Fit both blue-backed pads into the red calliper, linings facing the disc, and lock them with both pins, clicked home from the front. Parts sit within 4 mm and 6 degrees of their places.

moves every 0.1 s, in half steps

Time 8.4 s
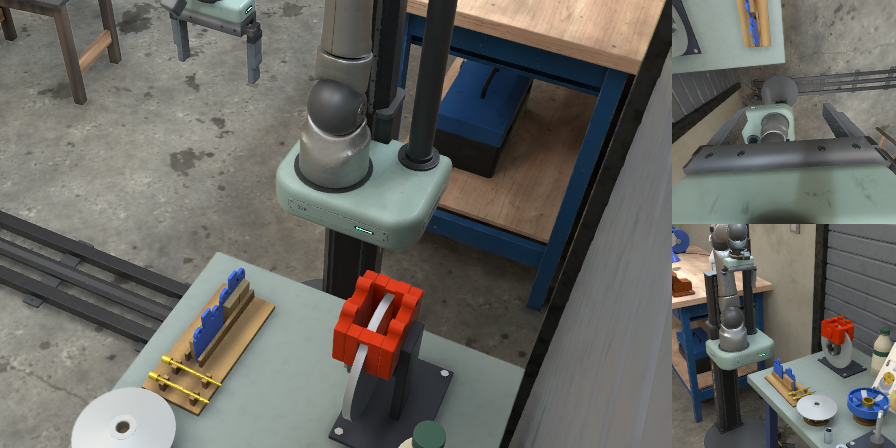C546 R461681502500600500409500541110e512646572

R500500500500500500460
R499510488500500500460
R500524471500500500460
R498540447500500500462
R498556427
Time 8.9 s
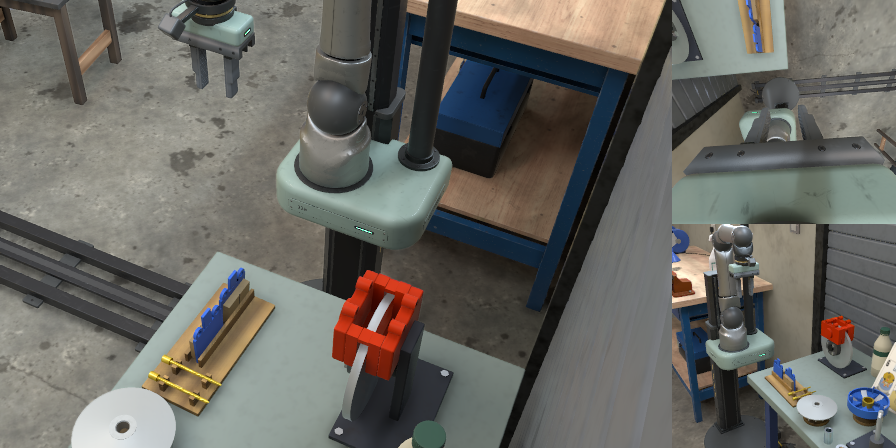C546 R460687493500600500409500541032e510645569

R497568415500502500500
R497570411
R497572411500502500500
R496572409
R498572406498502500500
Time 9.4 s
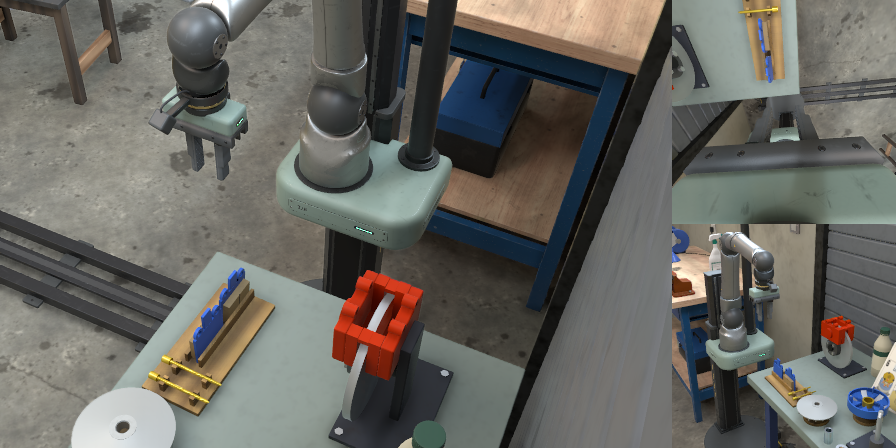C546 R460707468500600501409500542032e503646550

R498572406
R496572409498502500500
R497572411498502500500
R499576420498502500500
R499582439
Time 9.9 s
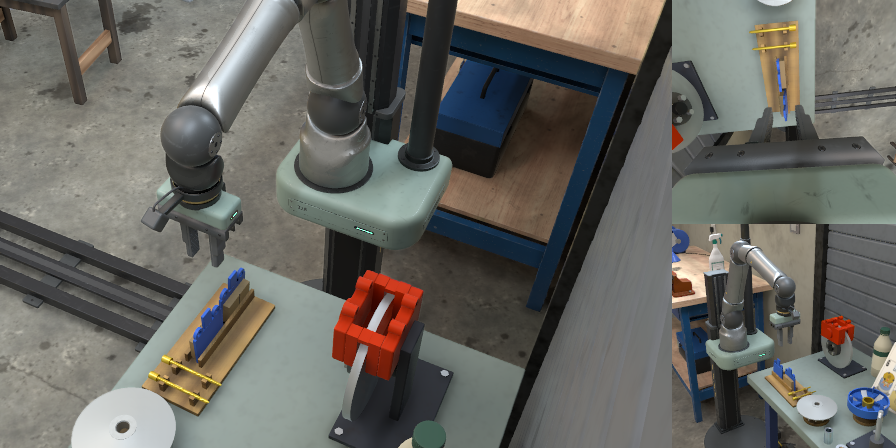C546 R459728445500600500410500544032e495652527

R498572464
R498554484
R499532496
hold
R498500500500502500500
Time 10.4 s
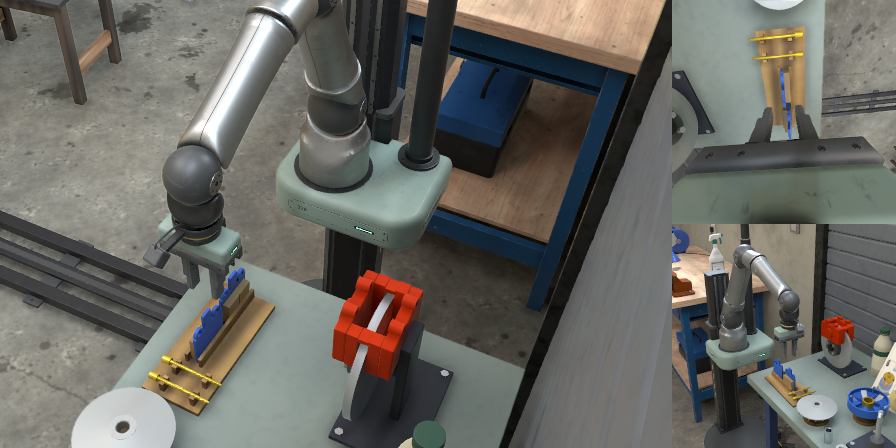C546 R459738441500600500410500544032e493655521

hold
R500500500
R500514498
R499536494
R496554491
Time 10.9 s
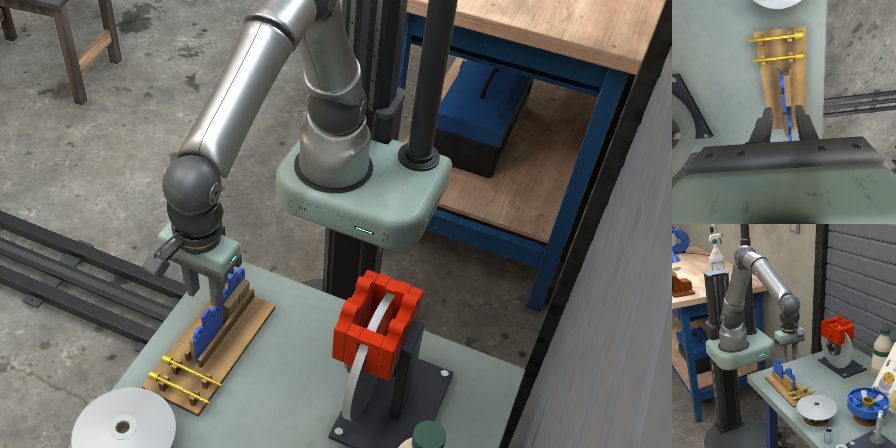C546 R458744440500600500411500545032e493655519

R496562493
R499554496
R500538498
R500520500
R500508500
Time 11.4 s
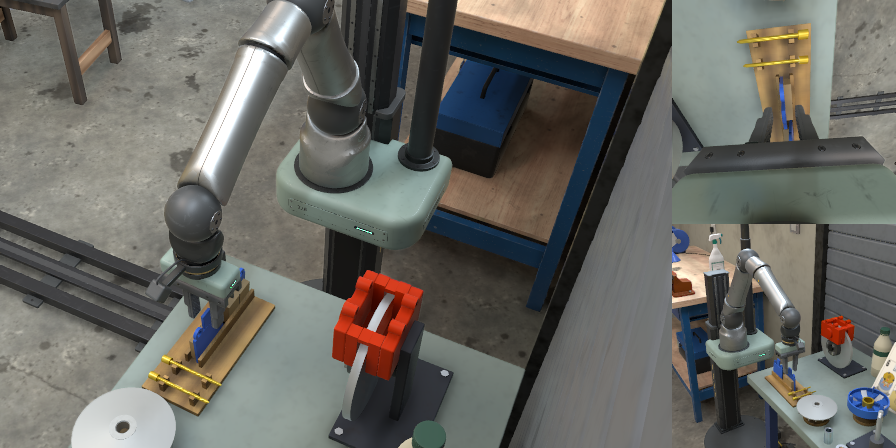C546 R458755439500600500411500545032e491658515

hold
R500500500500502500468
hold
R500500500500500500500
hold
hold
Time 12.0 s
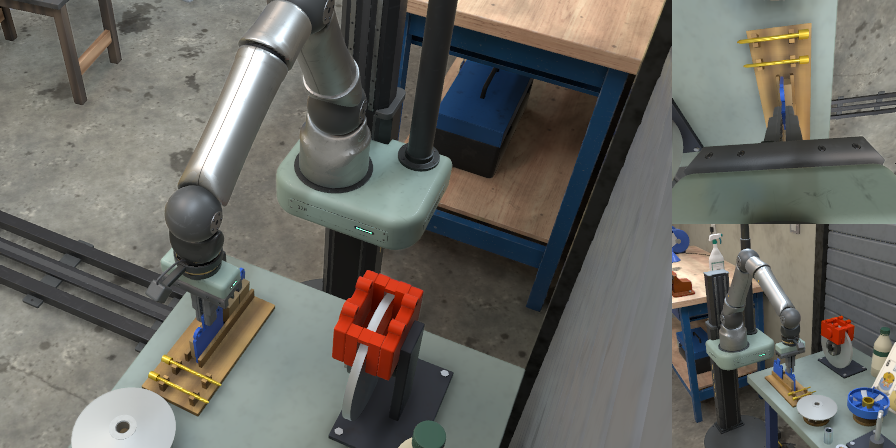C546 R458755439500600500411500545004e491658515

hold
R498482500
R498464500
R500454500
R502450500
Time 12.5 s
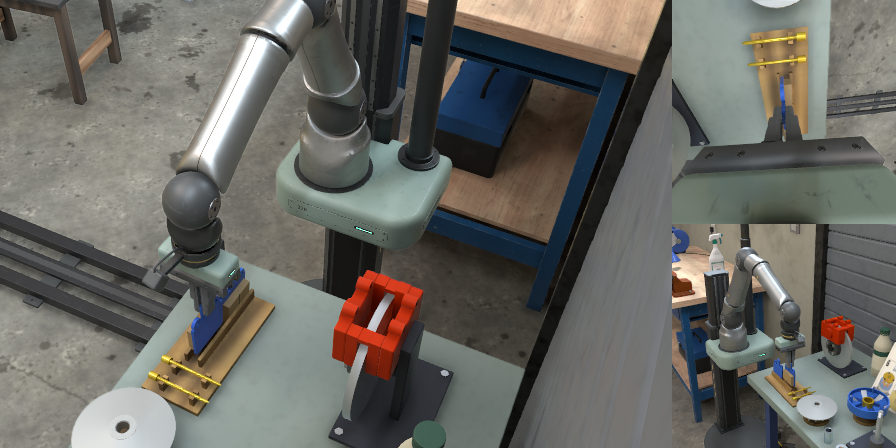C546 R458747439500600500411500545004e492657517

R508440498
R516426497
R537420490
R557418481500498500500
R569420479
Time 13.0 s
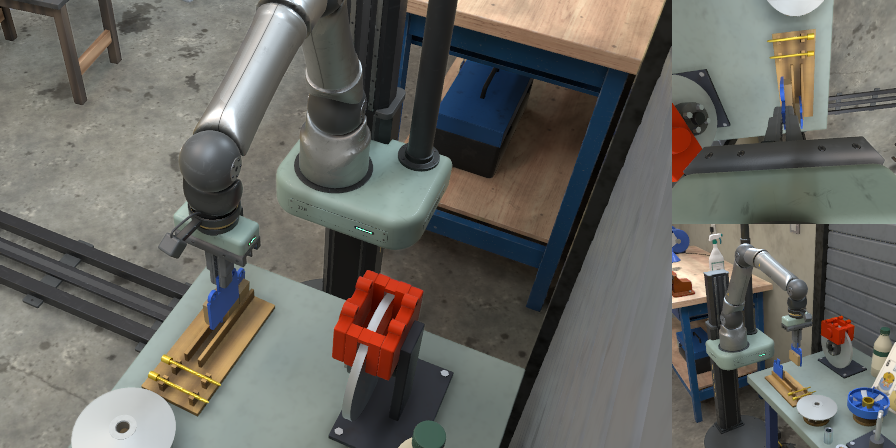C546 R468726436500600500411500545004e496654521

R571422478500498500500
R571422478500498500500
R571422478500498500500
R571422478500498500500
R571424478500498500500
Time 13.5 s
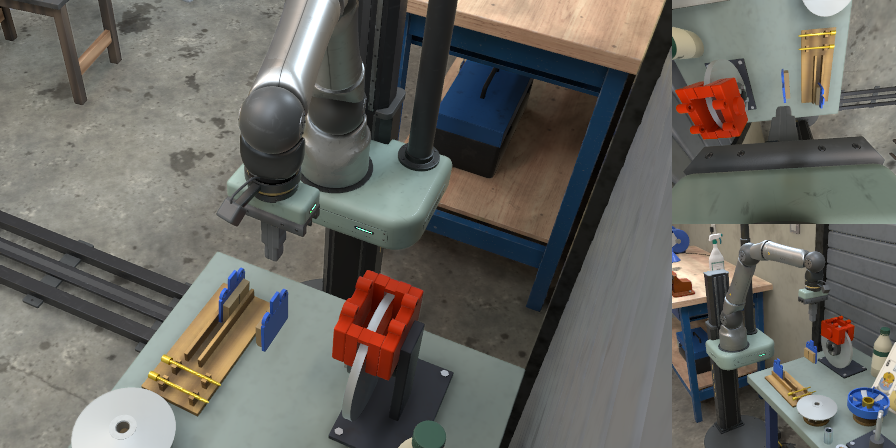C546 R488704430499600500410500543000e501654520

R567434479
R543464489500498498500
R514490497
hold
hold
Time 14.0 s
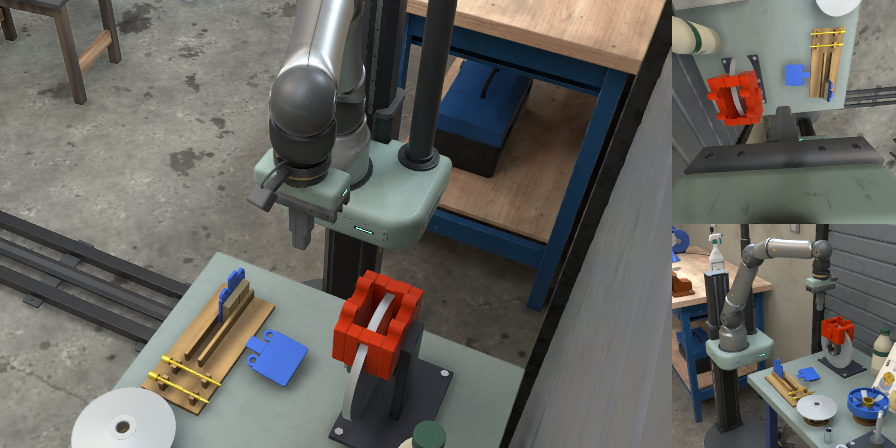C546 R495697428500600500409500542000e503655517

R500500500
hold
hold
R490514510500500500532
R477530524
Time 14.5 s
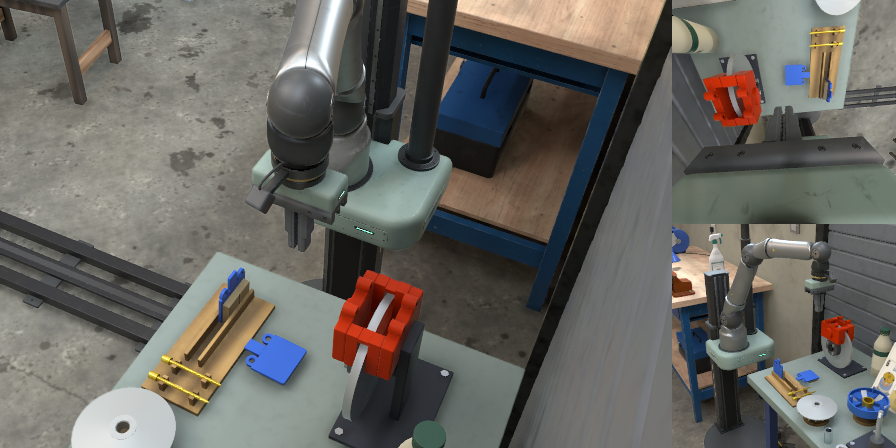C546 R493699430500600500409500542019e503655518

R462546539
R452560550
R447568557500502500500
R445570557
R443572558500502500500
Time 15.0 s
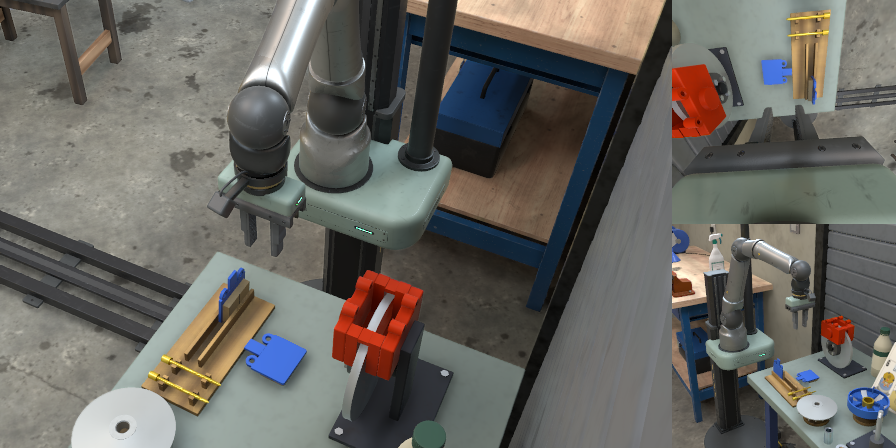C546 R480717444500600500410501543032e502650531

R443572558
R445572557500502502500
R447574555
R459578544
R472576529502502500500
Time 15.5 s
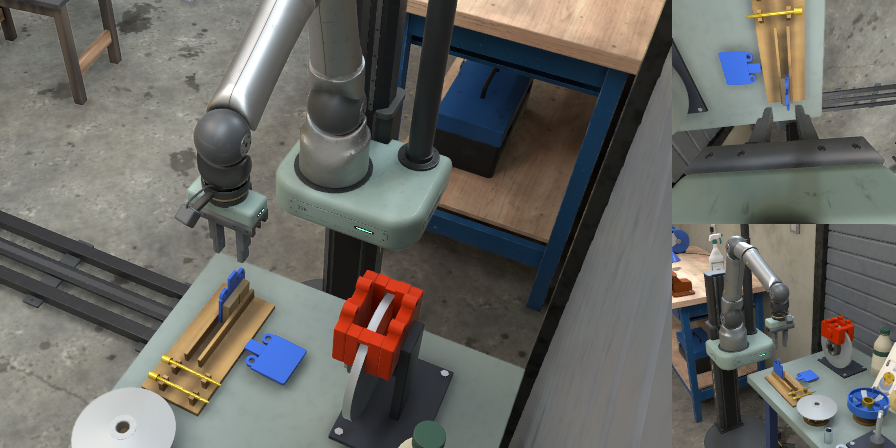C546 R466738458500600500410500544032e500648537

R485562516
R495542505
R500520502
hold
hold
hold
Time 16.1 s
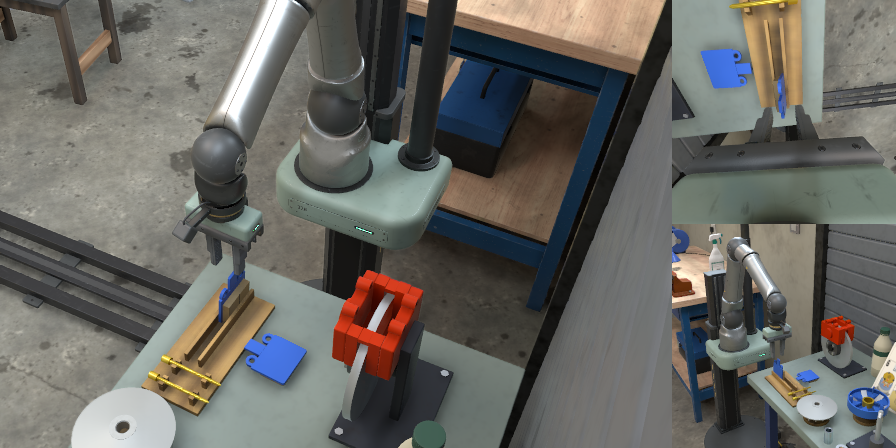C546 R465746460500600500411500545032e498649535

R500512498
R500526500
R500534500
R500532500
R500524500
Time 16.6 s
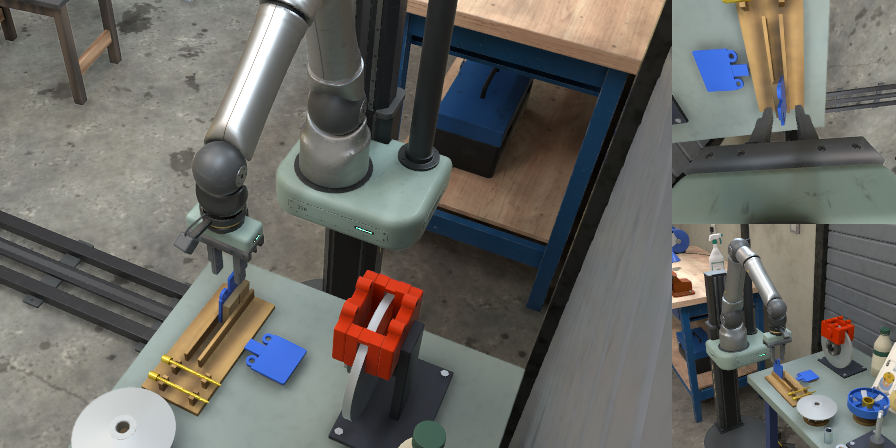C546 R465752460500600500411500545032e497650532

R500516500
R500508500
R500504500
hold
R500500500500500500468
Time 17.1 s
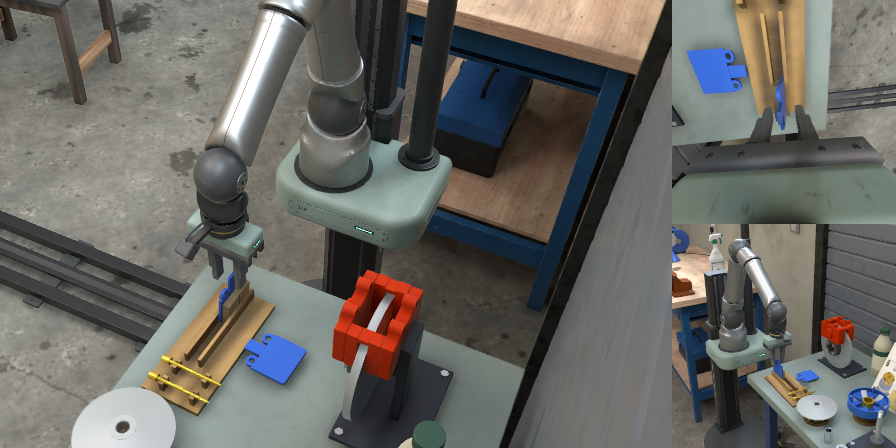C546 R465755460500600500411500545032e497650531

hold
hold
hold
hold
hold
R500480500
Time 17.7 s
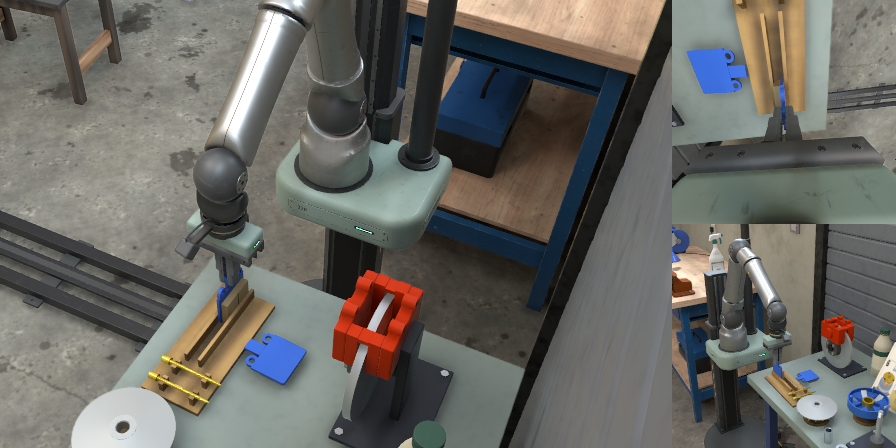C546 R465754460500600501411500545004e497650531

R500462500
R500452500
R502446498500498500500
R509434494500488500500
R520422487500472500500
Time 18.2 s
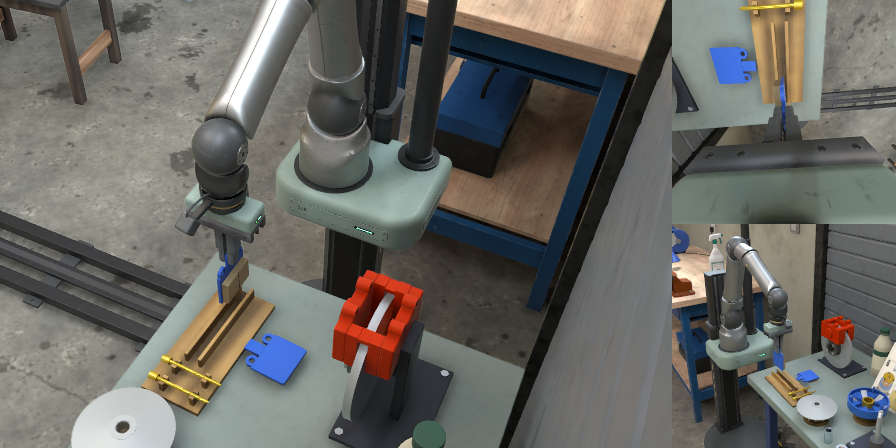C546 R466739459500600500408500538004e499648536

R536420476500452500500
R550426466500436500500
R551434464498428500500
R546442469498424500500
R543450472500424500500
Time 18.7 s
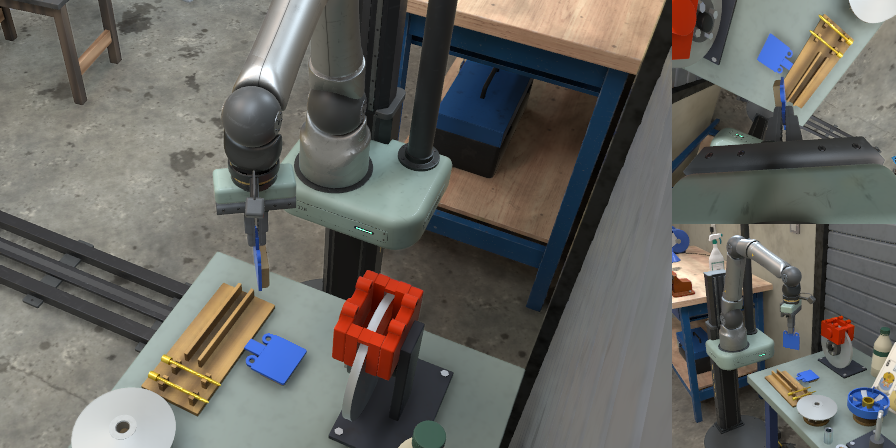C546 R479720450500600500403500475004e501648537

R541454472500424500500
R538456475500424500500
R536456476500424500500
R534458476500424500500
R534458476500424500500
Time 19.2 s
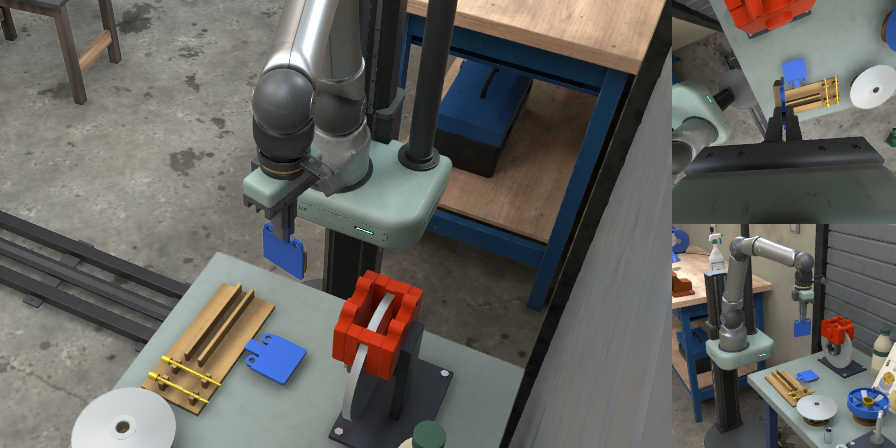C546 R489708443500600500445500416004e502649534

R534458478500424500500
R536458478500424500500
R536458476500424500500
R536458476500424500500
R537462473500424498500
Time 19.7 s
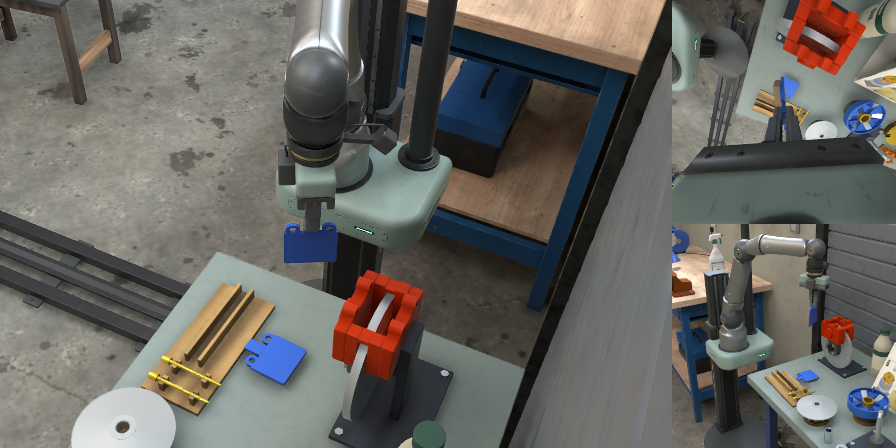C546 R499696437500600500516500401004e501651527

R541464472500424500500
R546470469500424500500
R556476465500424500500
R561484460500428500500
R568492454500432500500
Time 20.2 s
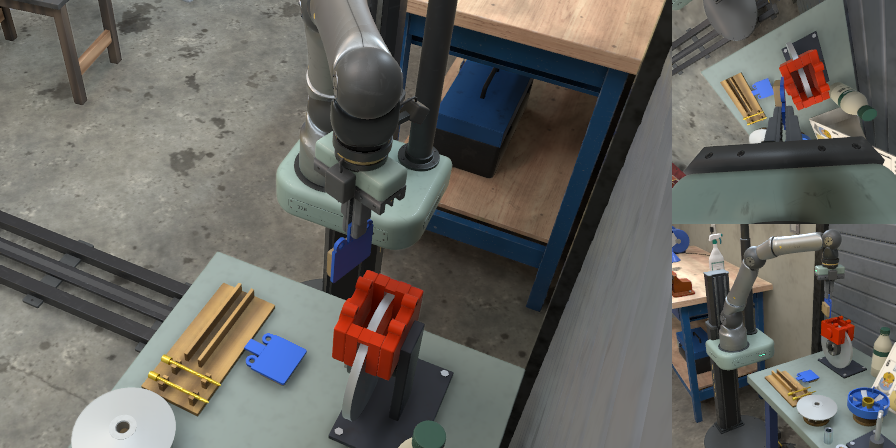C546 R514690427500600500577500436004e502657514

R570498454500444498500
R564504457500460498500
R544514470500476500500
R525522482500488500500
R509514496
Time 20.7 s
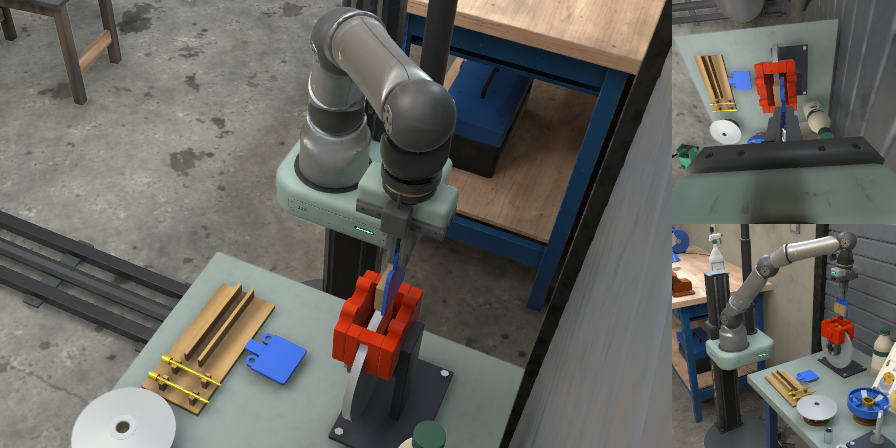C546 R526693418500600500592500460004e508666501

R504504499
hold
hold
R500512500
R500526502
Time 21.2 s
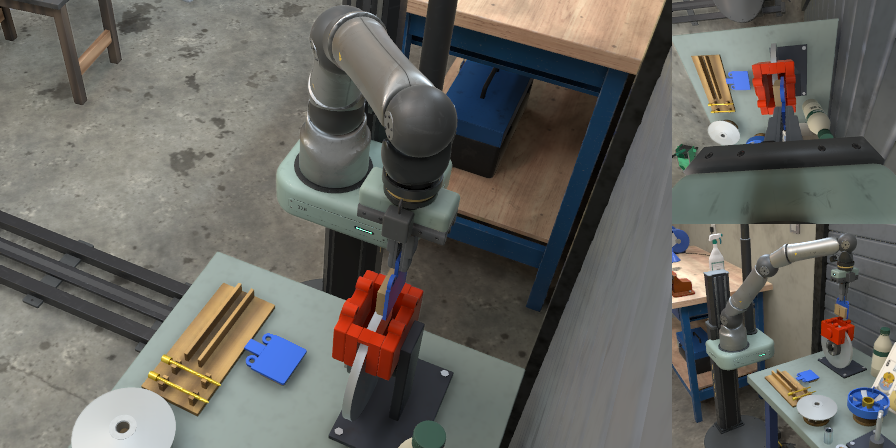C546 R527695418500600500592500460004e508665501

R500528502
R500524500
R502522500
R504518499
R504516499
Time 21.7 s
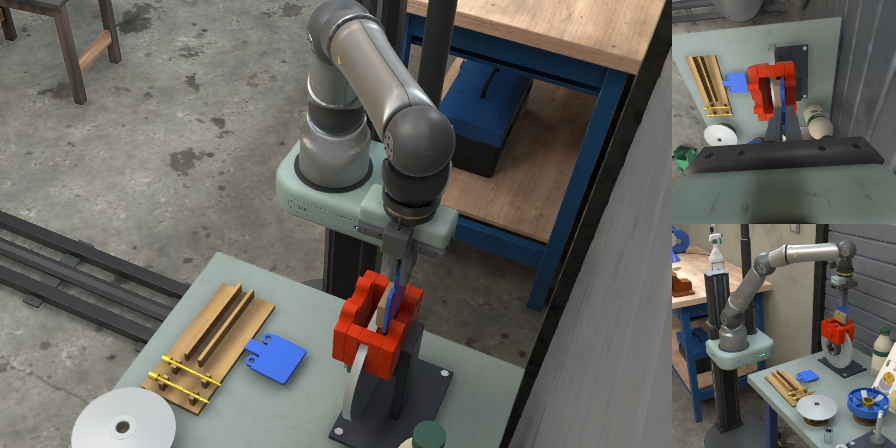C546 R527702418500600500592500460004e506664504

R503516497
R502518500
R502518500
R502520500
R502522500
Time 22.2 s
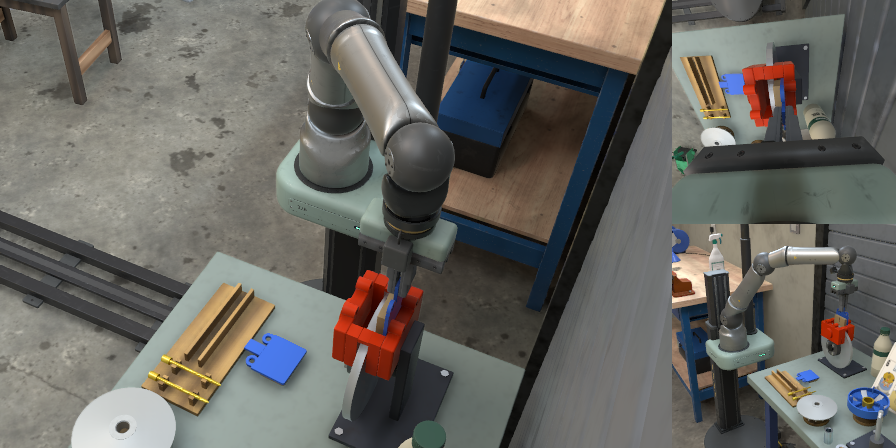C546 R528707418500600500591500459004e506663504

R500526500
R500528500
R500528500
R500526500
R500520500
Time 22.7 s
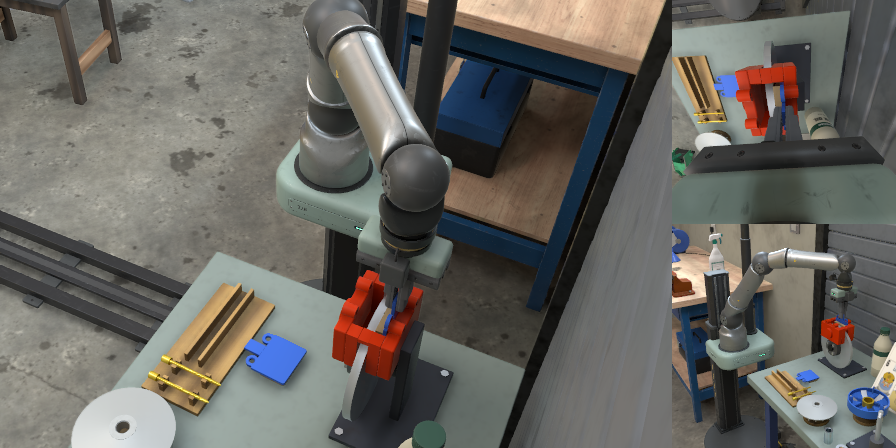C546 R528715418500600500591500460004e505663505

R500512500
R500506500
hold
hold
R500500500500500500514
hold
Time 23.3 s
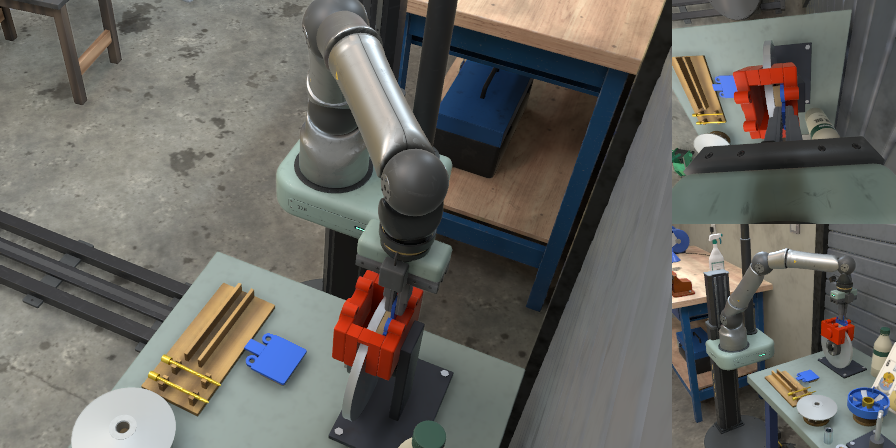C546 R528716418500600500591500460007e505662505

hold
hold
R500496500
R500480500
R495462503500502500500
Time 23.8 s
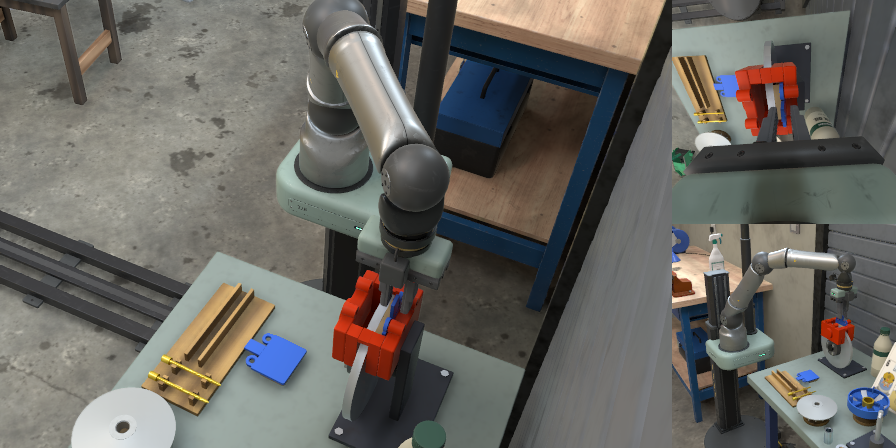C546 R527713418500600500591500459018e505663505

R468456513500512498500
R438464524499524496500
R413480534496538491500
R406496537494548483500
R406508539495558477500
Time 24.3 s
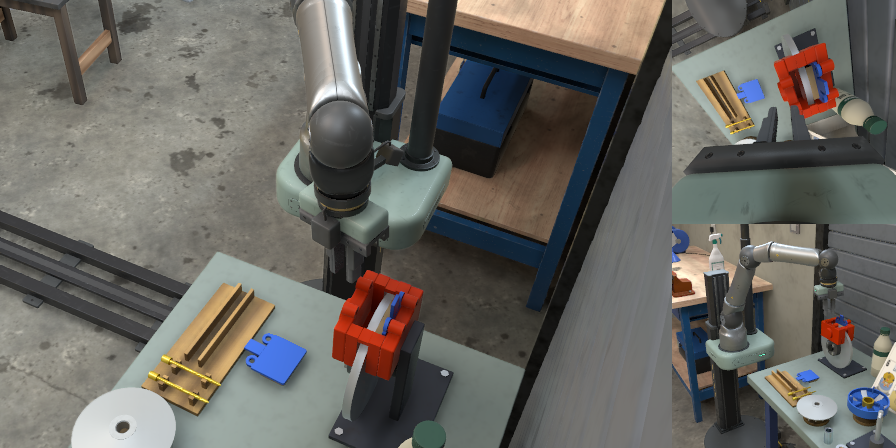C546 R507707426510599495573490432018e498656517

R413518534496566472540
R432536525499568467540
R449554520502566465540
R464572512504566464531
R475586508508564461500
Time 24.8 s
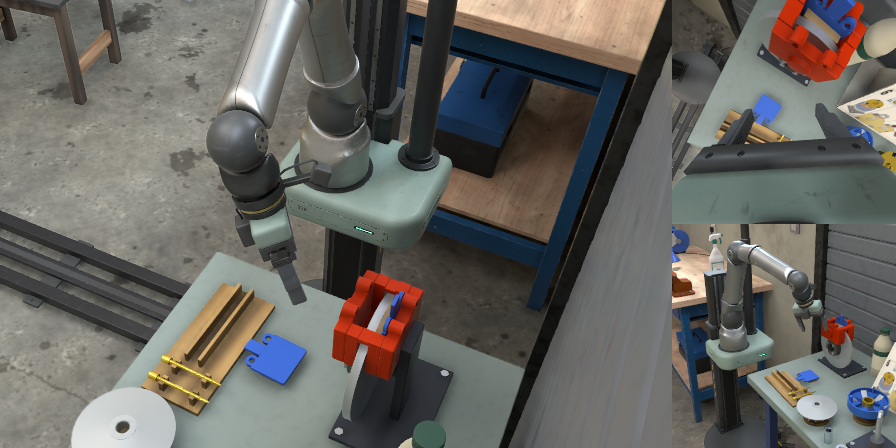C546 R492722432534592482511477403089e493651529

R479596507511560459500
R477602507513558458500e474512483
R477602507514550462500
R483602506513540468500
R486596503511530475500
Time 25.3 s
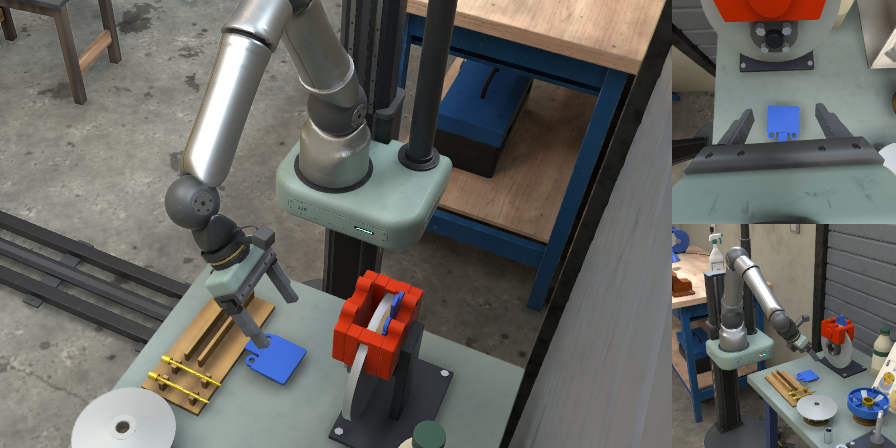C546 R486750433554579471459495409089e484656524

R493582504507518484500
R496564501505508493500
R498544500502504498500
R500522500
hold
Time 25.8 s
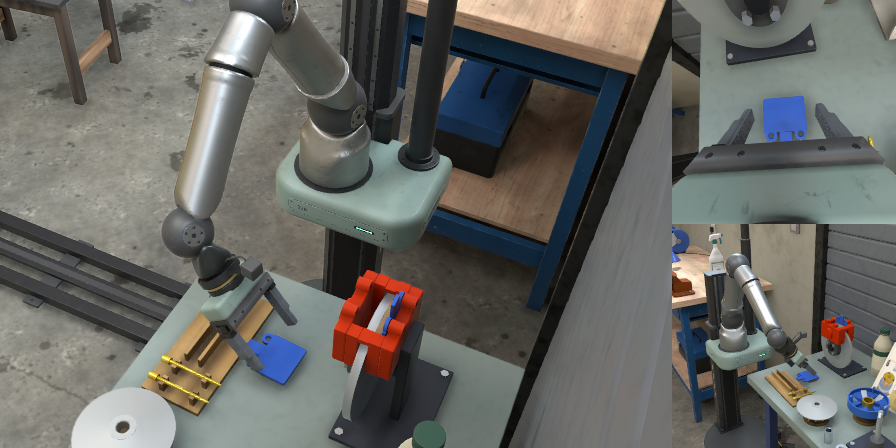C546 R486763434557577470453500412089e477661518

hold
hold
R502516500
R502534500
R500536500
R500528502
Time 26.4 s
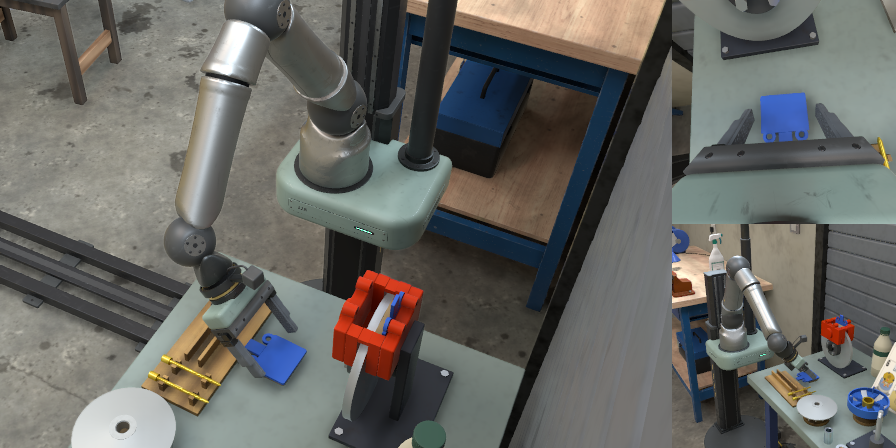C546 R486769434557577470453500412089e475663515

R500524500
R498522500
R498512500
hold
hold
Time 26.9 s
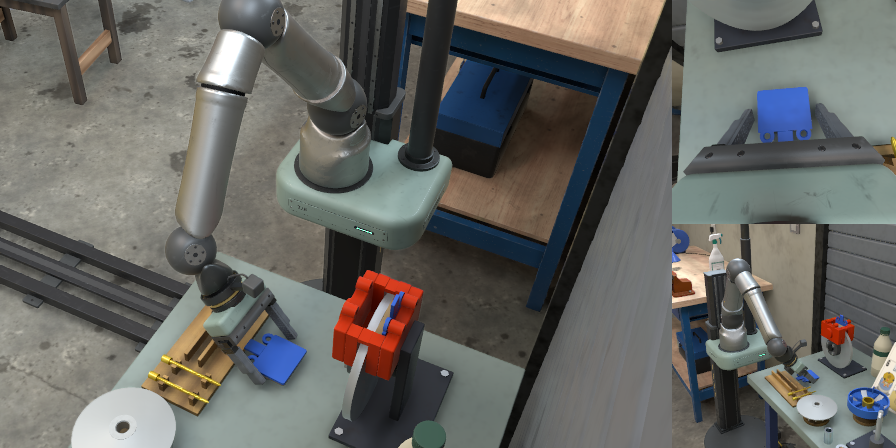C546 R486773434557577470453500412089e473665514

R500500500500500500460
R500500500500500500460
R500500500500500500460
R500500500500500500490
R500500500500500500490
R500500500500500500490
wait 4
R500484500
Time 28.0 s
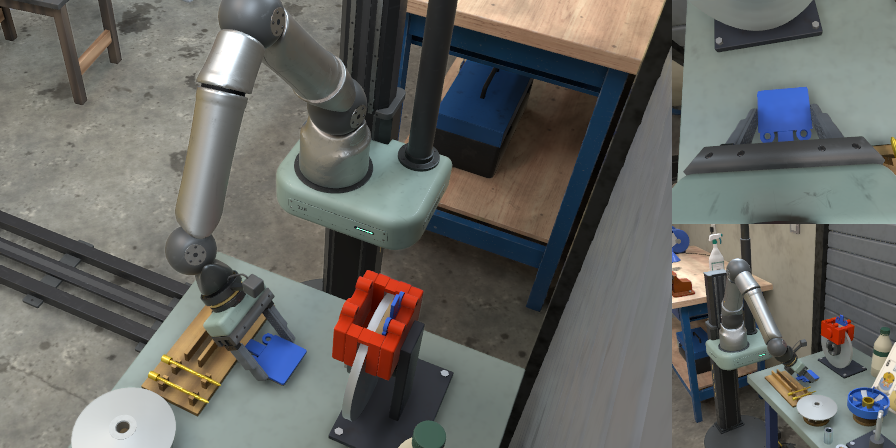C546 R486773434557577470453500412074e473665514

R500466500
R500454500500502500500
R500450500503506497500
R500444500516520488500
R500440500527536482500
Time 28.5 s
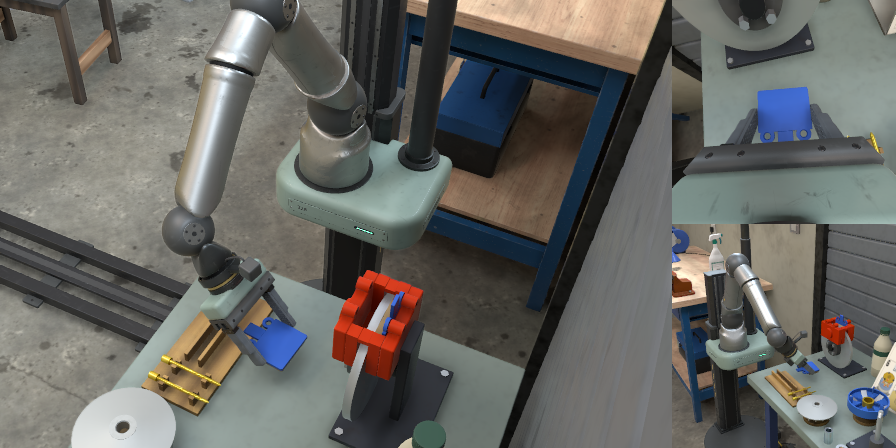C546 R486761434557576470446507416074e478660519

R497450503536548476500
R491462506541554472500
R485474507543556472500
R484480510543556472500
R482486512543556472500
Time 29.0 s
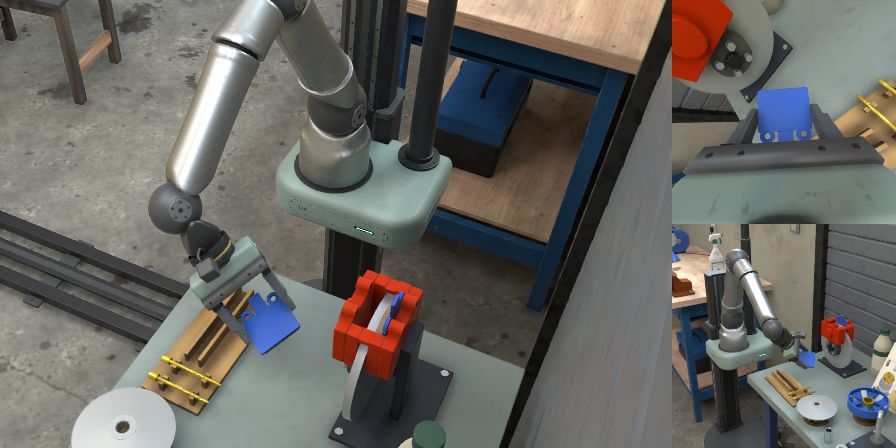C546 R483751436560574469421548462074e481657522

R479490515543554472500
R477492515545554472500
R475496516545554472500
R475498516545552472500
R475496516545552472500
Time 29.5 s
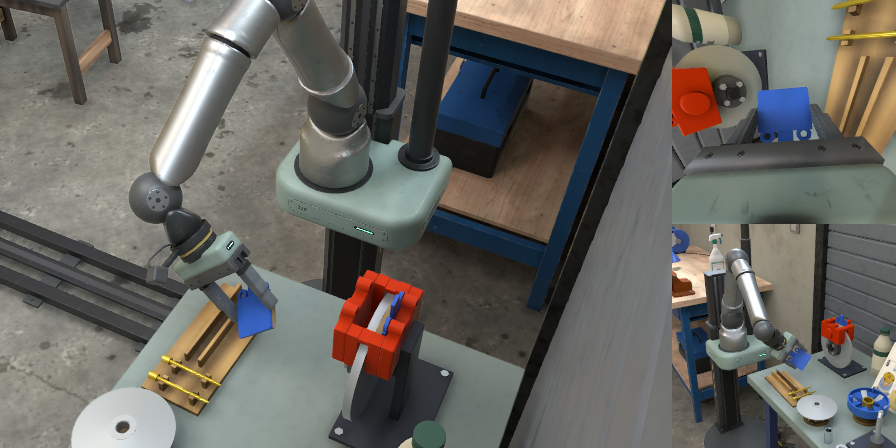C546 R477749440563571468435570528074e481657522

R475496516547554471500
R475496518547552471500
R473496518547550471500
R473496516547552471500
R471496517547552471500
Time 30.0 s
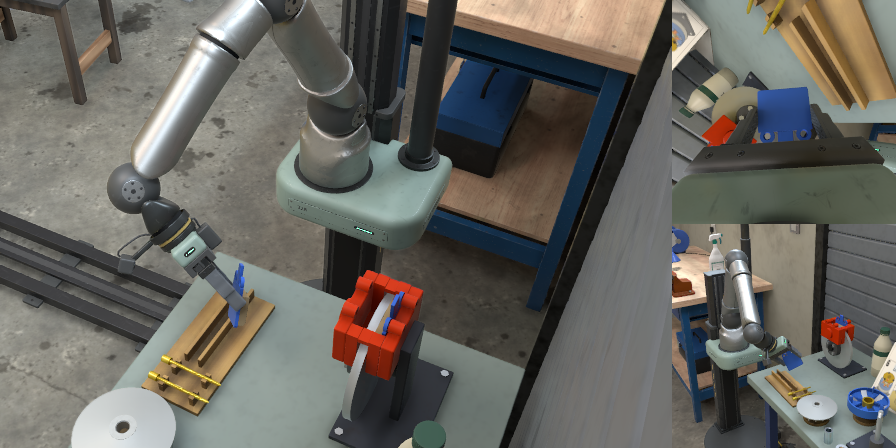C546 R469748444565568467482557580074e480658522

R471498519549550471500
R471502519549550471500
R473508518547548471500
R480520513543542474500
R489532507536536480500e493514477
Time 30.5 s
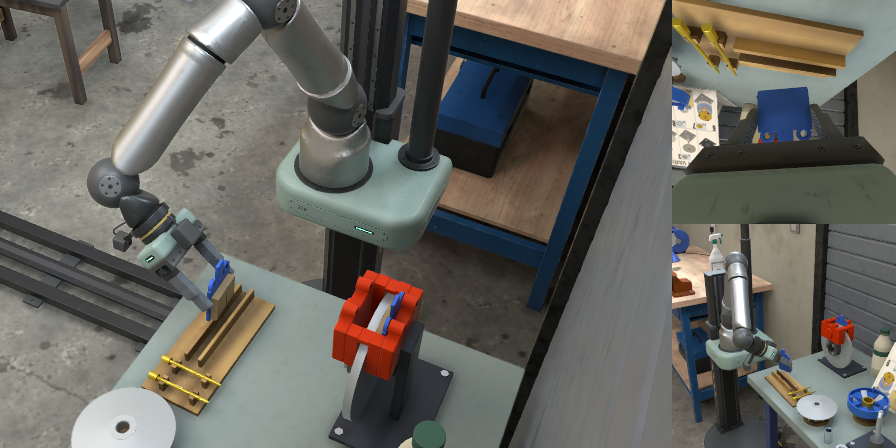C546 R462750449568565466533514593074e477660519

R497536503524524487500
R500532502511512493500
R498518500503504497500
R500504500
hold
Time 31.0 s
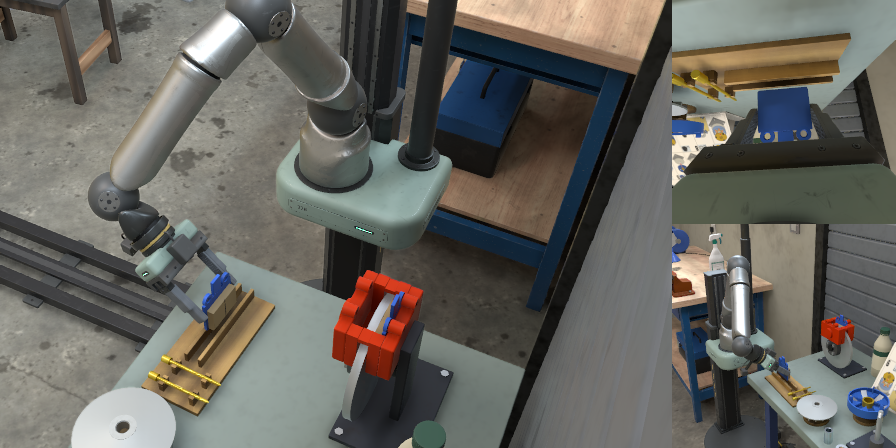C546 R462757450568565466545500589074e475662516

hold
R498506500
R498514500
R498516500
R498512500
R497508503
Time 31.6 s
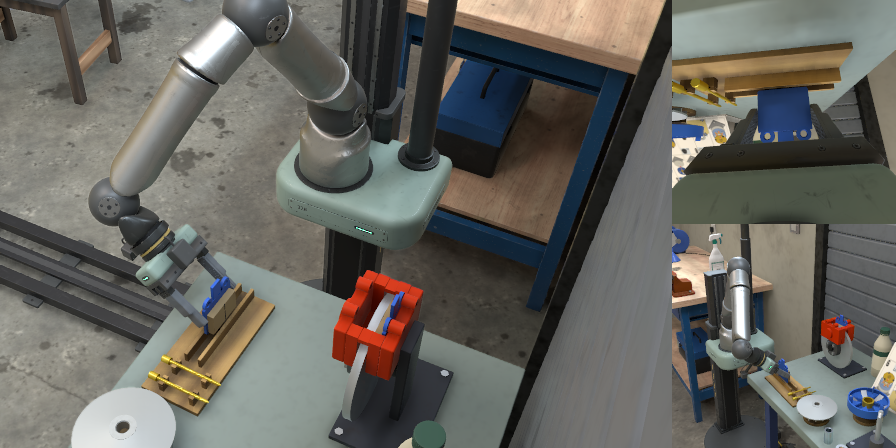C546 R461760450568565466545500589074e474664515

R497504503
hold
R498502500
R498506500
R500508500
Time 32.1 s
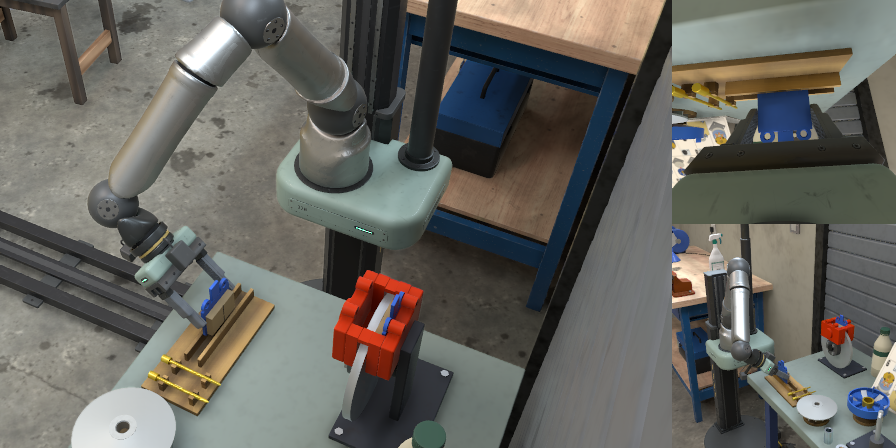C546 R461761450568565466545500589074e473664514

hold
R500500500
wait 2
R500506500
R500512500
R500512500
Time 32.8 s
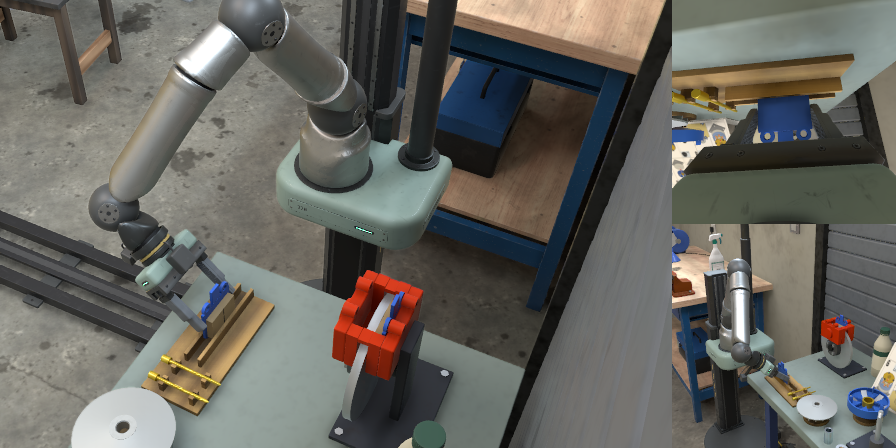C546 R461763450568565466545500589074e473665513

R500510500
R500506500
hold
R500500502
hold
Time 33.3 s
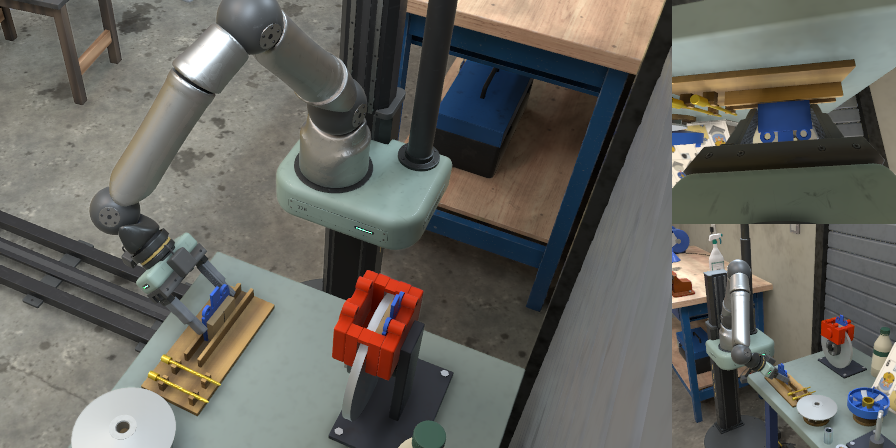C546 R461765450568565466545500589074e472666513

R500500500500500500512
hold
hold
hold
R500498500
R500480500
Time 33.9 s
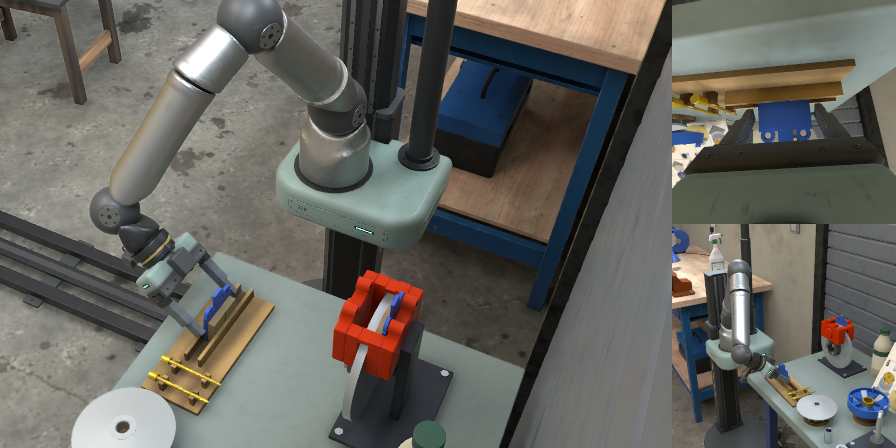C546 R461764450568565466545500589086e472666513

R500460500
R500446500
R500440500
R502436500
R506440499499496504460
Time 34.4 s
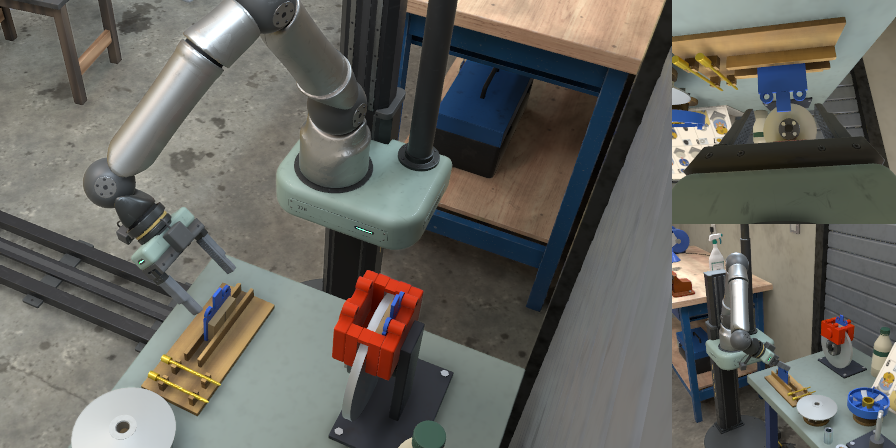C546 R461748450568565466545501590086e477660519

R507456496489480523460
R505472497480464539460
R506482499478454548486
R502488500480450549500
R500492500484448547500
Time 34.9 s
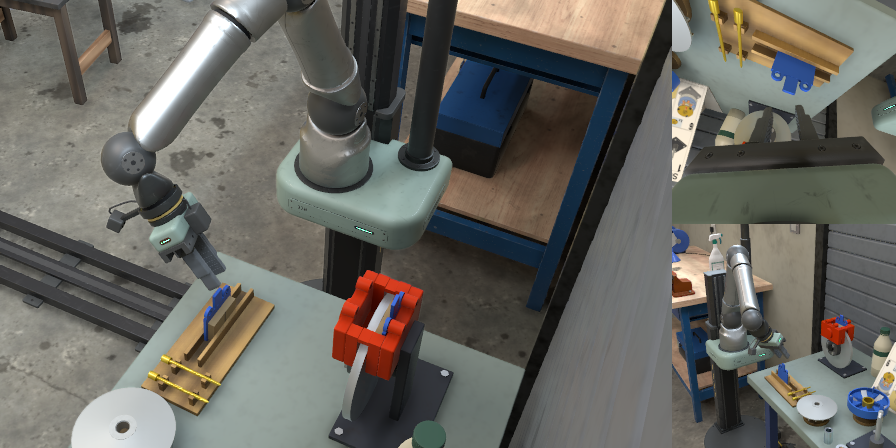C546 R462742449550583476502527596032e486654525

R500494498486446546500
R500494500490442545500
R498498502493440543500
R496502501497440542500
R496504501500440539500
